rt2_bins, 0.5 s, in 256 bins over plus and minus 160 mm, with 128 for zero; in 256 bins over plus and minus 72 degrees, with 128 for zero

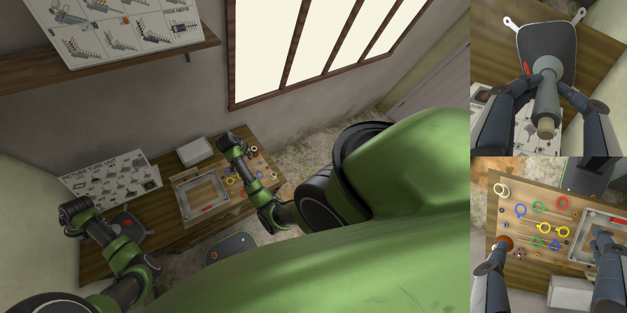R 461 -248 1055, -14 -6 -99, -35 94 0, 126, tips 0 -75 146, 12 74 147, -12 74 147. L 448 496 997, 0 -1 -100, -29 96 -1, 17, tips 0 18 144, 12 -16 146, -12 -17 146. Base. Camera 96 -28 1808, 47 -23 -85, -43 -90 0

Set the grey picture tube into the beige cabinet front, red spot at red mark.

0 128 129 128 128 128 128 0 128 128 128 128 128 128 128 128 128 129 123 154 128 128 126 250 128 128 128 128 128 128 128 128 128 128 128 128
